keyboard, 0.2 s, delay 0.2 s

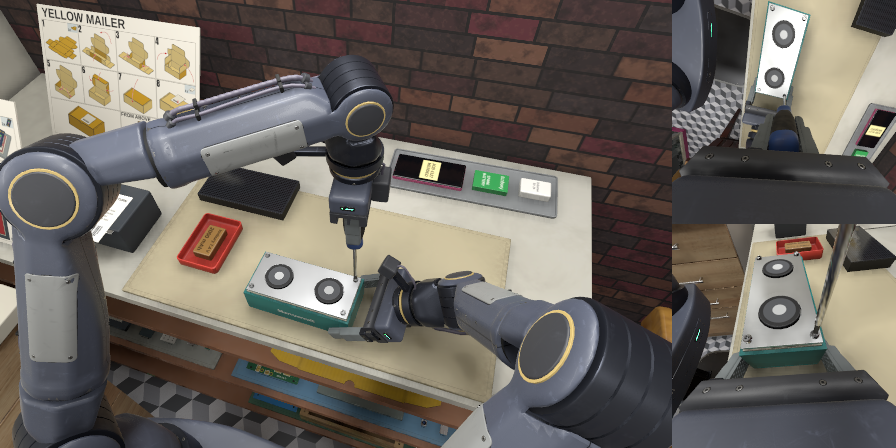R -11 716 373, -77 58 27, 33 0 94, 90. L 7 521 401, 0 100 0, 18 0 98, 29. Base. Camera 1542, -3 79 61, 100 4 0

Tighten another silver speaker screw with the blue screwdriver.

R> x10 L> d1 w1 q24 x29
